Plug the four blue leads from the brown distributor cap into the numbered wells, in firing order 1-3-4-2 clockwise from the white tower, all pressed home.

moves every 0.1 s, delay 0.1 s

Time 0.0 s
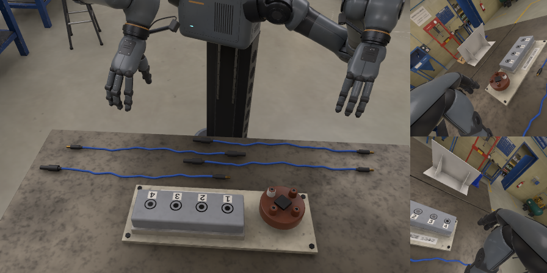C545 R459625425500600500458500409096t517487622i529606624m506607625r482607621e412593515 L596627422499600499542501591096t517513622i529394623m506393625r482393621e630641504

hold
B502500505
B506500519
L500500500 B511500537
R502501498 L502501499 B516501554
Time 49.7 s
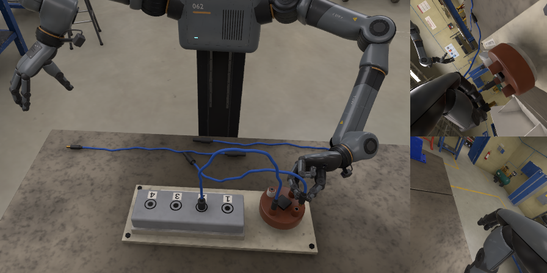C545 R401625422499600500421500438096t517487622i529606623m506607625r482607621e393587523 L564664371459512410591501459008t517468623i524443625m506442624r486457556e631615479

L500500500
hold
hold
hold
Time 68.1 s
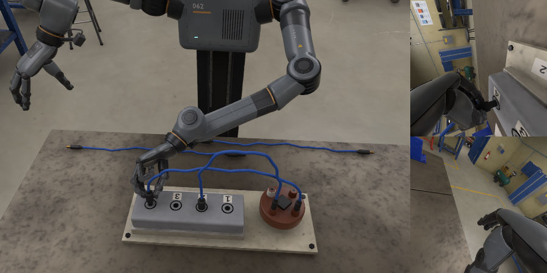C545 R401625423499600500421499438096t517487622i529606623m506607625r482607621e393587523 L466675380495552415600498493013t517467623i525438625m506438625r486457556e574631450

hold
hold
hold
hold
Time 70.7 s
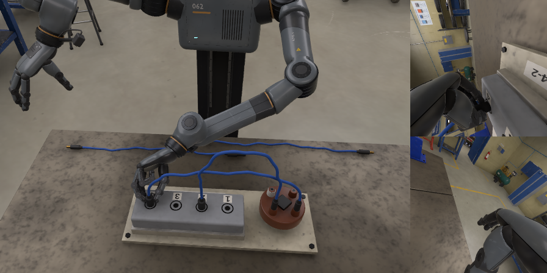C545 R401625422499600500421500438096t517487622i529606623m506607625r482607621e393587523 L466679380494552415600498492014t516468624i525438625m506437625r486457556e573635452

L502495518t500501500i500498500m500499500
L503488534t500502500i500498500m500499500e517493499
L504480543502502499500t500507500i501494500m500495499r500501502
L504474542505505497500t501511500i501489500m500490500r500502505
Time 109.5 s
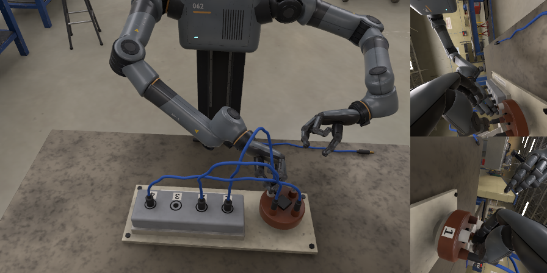C545 R549675384509550414600494508000t517542621i524555626m506544621r486543556e447623462 L581661408453549427587515453037t516480623i526427625m506427625r487460567e641632516

hold
R499502501t505531484i498477490
R499500500t504521490i499483493m500498497r500499503
R499500500t501502499i500499498m500512502r500499505
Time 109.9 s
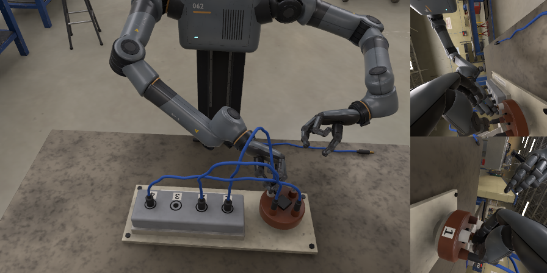C545 R549675384509550414600494508000t517542621i524555626m506544621r486543556e447623462 L581661408453549427587515453037t516480623i526427625m506427625r487460567e641632516

Rt500487502i501510500m500520504r500497509
R499500502499499500500t500484503i501511499m500519504r500499507
R500500502498499501500t500483503i501512499m500513503r500499508
R500501502494500501500t500492501i501506499r500500508
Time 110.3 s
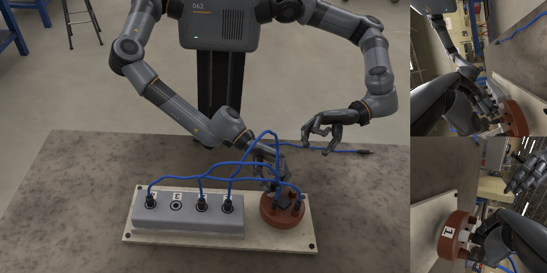C545 R549675384510549413599495508017t517530623i525564625m506563624r487541563e447623463 L581661409453549427587515453037t516480623i526427625m506427625r487460567e641632516

R501500504490499501500t500499500i500501500r500499507
R500500506488499501500m500501500e495517506
R499499507487499501500e497516505
R500499508487499501500r500500499e497517506
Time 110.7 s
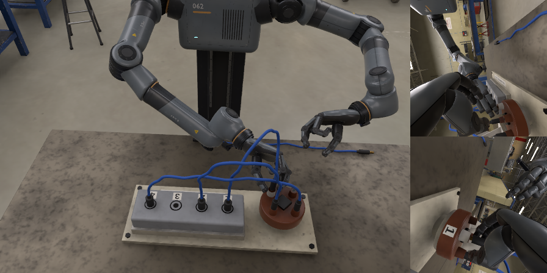C545 R549675386510536407599498510024t517527624i525567625m506566625r487540571e445628464 L581661408453549427587515453037t516480623i526427625m506427625r487460567e641632516

R500499507488499501500r500500497
R500499504492499501500r500500496
hold
R500500500
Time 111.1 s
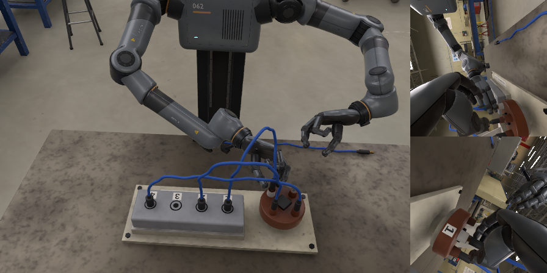C545 R549674388511523403599501511023t517527624i525567625m506566625r487540568e444634467 L581661408453549427587515453037t516480623i526427625m506427625r487460567e641632516

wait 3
Rt500505500i499494500m500495500
hold
Rt500505500i499494500m500494500
Rt500505500i500499500m500494500
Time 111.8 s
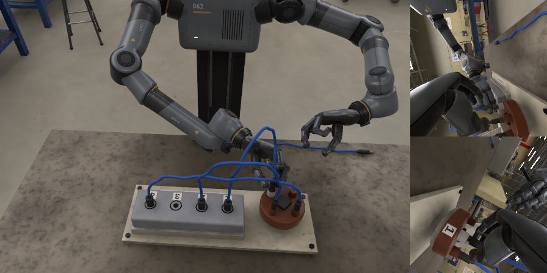C545 R549674388511523403599501511017t517530624i525563625m506563625r487540567e444634467 L581661408453549427587515453037t516480623i526427625m506427625r487460567e641632516

Rt500505500m500494500
Rt500506498i499494498m500496498
Rt502521492i499486495m500490494r500500498
Rt504533484i498479492m500484490r500500497
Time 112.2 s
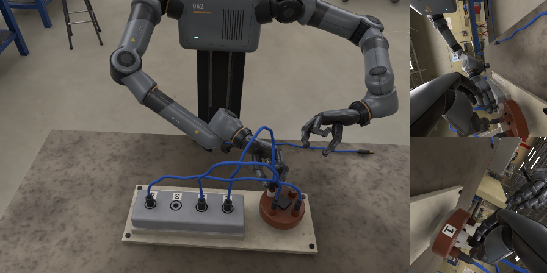C545 R549674388511523403599501512012t517533624i525562625m506560626r487540567e444634467 L581661408453549427587515453037t516480623i526427625m506427625r487460567e641632516

Rt505536481i498478491m500482490
Rt505536481i498478491m500482490r500500497
Rt505535482r500500497
Rm500481490
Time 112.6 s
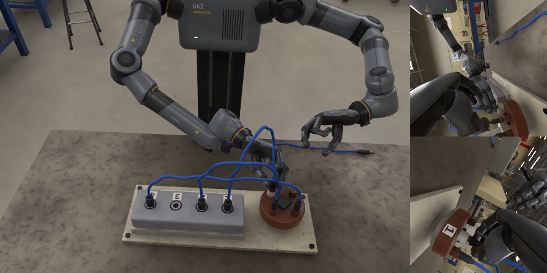C545 R549674388511523403599501511009t517535623i525561625m506560624r487540564e444634467 L581661408453549427587515453037t516480623i526427625m506427625r487460567e641632516

Rr500500497
R500501500
R500503500
R499505500t506535482r500501497
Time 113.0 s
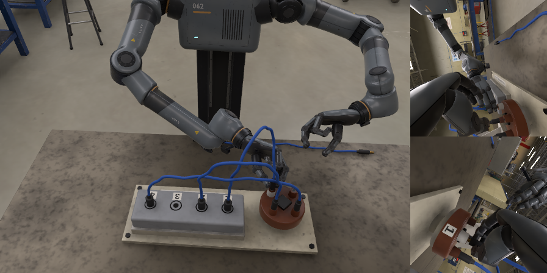C545 R549674388511523403599501511009t516535623i525561625m506560625r487540560e444634467 L581661408453549427587515453037t516480623i526427625m506427625r487460567e641632516

hold
hold
R499506499502500500500
R498507498r500502499
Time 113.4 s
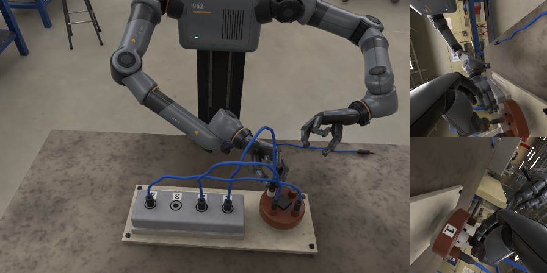C545 R549674388511522403599500511009t516535623i525561625m506560625r487541557e444635467 L581661409453549427587515453037t516480623i526427625m506427625r487460567e641632516

R498509498502500500500
R498512498
R498514498
R498515499
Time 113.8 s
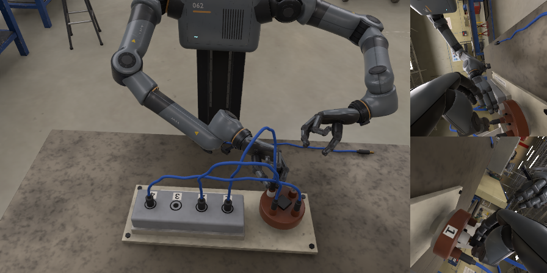C545 R549675388511523403599499512008t515535623i525561625m506560625r486543556e444636467 L581661409453549427587515453037t516480623i526427625m506427625r487460567e641632516

hold
hold
hold
R498507499
R498503499
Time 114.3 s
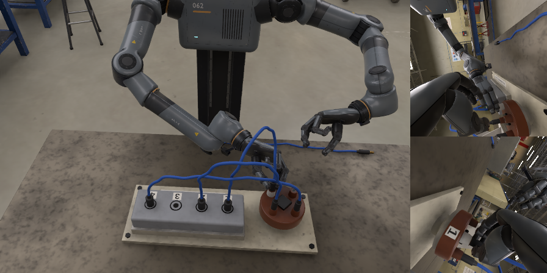C545 R549676388511523403599499511008t515535623i525561625m506560625r486543556e444637468 L581661409453549427587515453037t516480623i526427625m506427625r487460567e641632516

R498499498
R498496499
R498496499
hold
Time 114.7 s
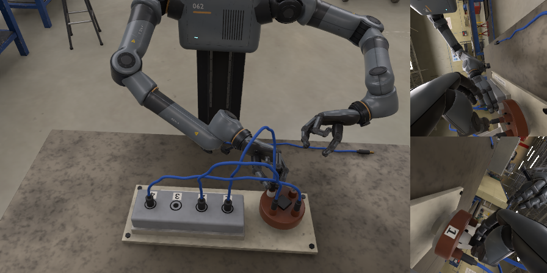C545 R549675388511525404599500512008t517535623i525561625m506560625r486543556e444635467 L581661408453549427587515453037t516480623i526427625m506427625r487460567e641632516

R499496499t504535482
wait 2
R499495499
R499494499
hold
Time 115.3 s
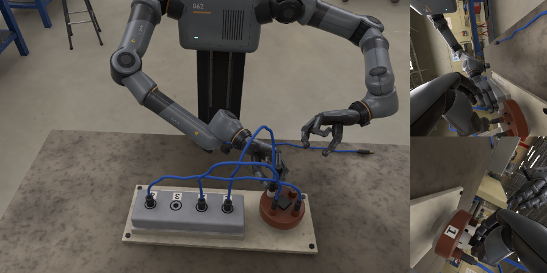C545 R549675388511525404599500512008t517535623i525561625m506560625r486543556e444635467 L581661408453549427587515453037t516480623i526427625m506427625r487460567e641632516

R499494499
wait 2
R499497500t501519493i499488496m500490496 L485502511502496499500i500499500m500499500
R499499500t499500500i500499500m500499500 L472505519505492498500
R499500501t500499500i500501500m500501500 L468505520509490497500e508469509
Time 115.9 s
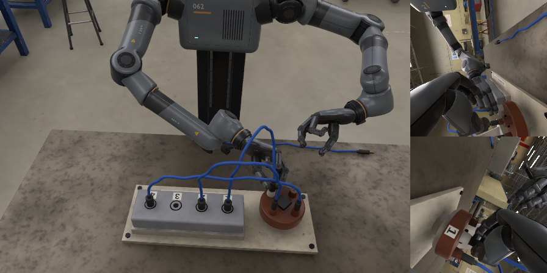C545 R549675388511525404599500512009t517535623i525561625m506560625r486543556e443635467 L577662411456552427589515457038t516480623i526426625m506426625r487460567e642631517

R499499503t500499500i500502500m500501500 L470504515511488497500
R498494517t500499499i500502499m500502499 L471505508513488498500
R494489533t500498500i500502500m500502499e482483499 L472504503514489499500
R486485539501498501500t500491500i501507500m500507499r500499504e472478502 L473502499514490500500
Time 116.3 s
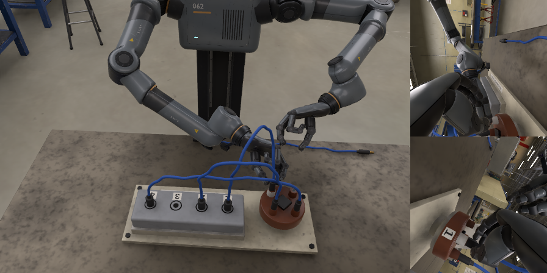C545 R548674393511524404599500512014t517533623i525564625m506563625r486543556e442634467 L565665416470566431595518476038t516480623i526426625m506426625r487460567e644615517

R480482536502495501500t500487501i501510500m500512500r500499505e467476505 L476501495513491500500e495477471
R476478534504491501500m500512499r500497505 L477504490514490500500m500493502e494496473
R469476528505490502500m500511499r500498507 L475506487516489500500m500487503e494512471
R464477517506490500500i500501500m500513500r500499506 L476509491516488499500m500485504e494518473
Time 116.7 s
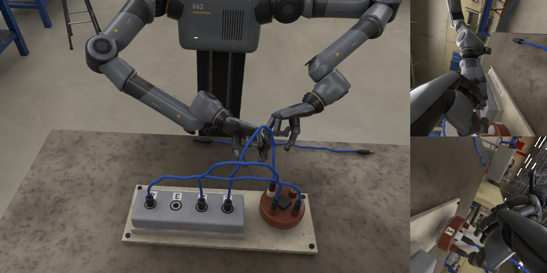C545 R535669404518528406598503520032t517521624i526573625m506566623r487541561e427626471 L554665414477578442597523493031t516480623i526430624m506436622r487460567e642605506

R460480507506492498500m500516501 L477512497514487498500i500495500m500484504
R452490500505495498500m500515502 L475509504512486498500i500495501m500487503
R448493500503497498500m500510501 L477508508511485498500i500499500m500492501
R446495504501499497500m500500501 L479508509510485500500m500501500
